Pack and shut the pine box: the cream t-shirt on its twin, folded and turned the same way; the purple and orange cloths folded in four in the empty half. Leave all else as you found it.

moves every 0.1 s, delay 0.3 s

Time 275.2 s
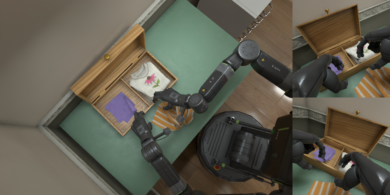C580 R521804295466592480425486564042t515518624i523575625m506575625r490540566l478539560e611759347 L502806275516594529570510429042t515481624i524425625m507425625r490459566l479461560e557778181

R525498509503501498500e511494512 L517504498493492504500
R525499509502501497500 L517503498493491504500
R525499509503501497500 L518506498492491503500
R524498509503500497500 L515508499493492503500
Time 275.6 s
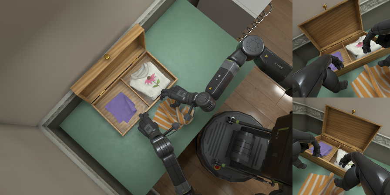C580 R530804298468593484425486564042t515518624i523575625m506575625r490540566l478539560e615757352 L508808274508597521577507437042t515481624i524425625m507425625r490459566l479461560e557778178

R525499508503500498500 L514513499493493503500
R525500509502501498500 L512518499494494502500
R524499508502501498500 L510521500494495501500e501505507
R523499507502500497500 L508522500495495501500e501505507
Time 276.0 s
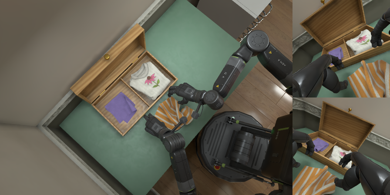C580 R539804302472595488425486564042t515518624i523575625m506575625r490540566l478539560e620757357 L514812273501599512584506446042t515481624i524425625m507425625r490459566l479461560e557778179

R522499507503500497500 L507521500495496501500
R519500506 L507520500496496501500
R516500505502500499500 L506516500497497501500
R511500502501500499500 L504510499498498500500
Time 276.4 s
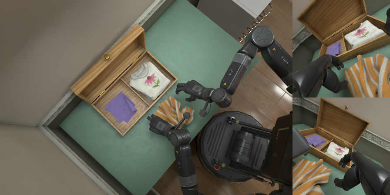C580 R549804306474596491425486565042t515518624i523575625m506575625r490540566l478539560e624756360 L517820273499600505588503452042t515481624i524425625m507425625r490459566l479461560e558781182

L502503499
hold
hold
hold
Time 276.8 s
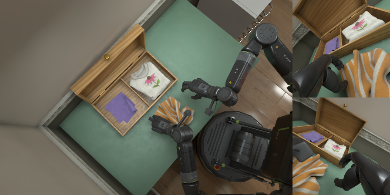C580 R554805308476597493425486564042t515518624i523575625m506575625r490540566l478539560e627756362 L519826273499600501589502455042t515481624i524425625m507425625r490459566l479461560e558783183

hold
L500498499
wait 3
L501503500500500501500
L501507499
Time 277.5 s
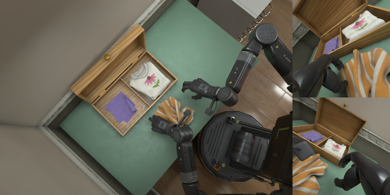C580 R554805308476597493425486564042t515518624i523575625m506575625r490540566l478539560e627756362 L519826273499600501589501455042t515481624i524425625m507425625r490459566l479461560e558783183

L501508499
L501506499
hold
hold
R500499500 Lt501501501
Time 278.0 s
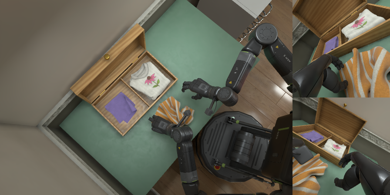C580 R554805308476597493425486564042t515518624i523575625m506575625r490540566l478539560e627756362 L519829273498600501589502455042t515481624i524425625m507425625r490459566l479461560e559784183

hold
hold
Lt501495500i500505500m500505500
hold
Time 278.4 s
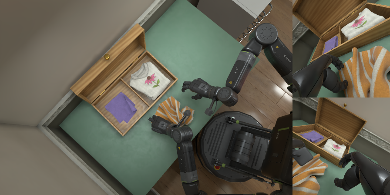C580 R554804308476597493425486564042t515518624i523575625m506575625r490540566l478539560e627756362 L519829273498600501589502455042t514481624i524425625m507425625r490459566l479461560e559784183

Lt501495500i500505500m500505500
Lt500495500i500505500m500505500
Lt500495500i500505500m500505500
Lt500494500i500505500m500505500
Lt501494500i500505500m500505500
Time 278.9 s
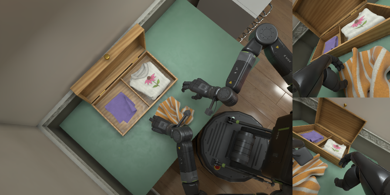C580 R554804308476597493425486564042t515518624i523575625m506575625r490540566l478539560e627756362 L519829273498600501589502455033t515478625i524430625m507430625r490459566l479461560e559784183

Lt501493499i500505500m500505500
Lt501493499i500505500m500505500
Lt500494500i500505500m500505500
Li500506500m500505500
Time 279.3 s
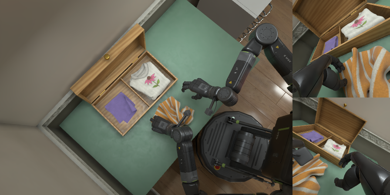C580 R554804308476597493425486564042t515518624i523575625m506575625r490540566l478539560e627756362 L519829273498600501589502455023t514474625i524437625m507437625r490459566l479461560e559784183

Lt500495500i500506500m500505500
Lt500493500i500506500m500505500
Lt501493500i500506500m500505500
Lt501493499i499506499m500505500
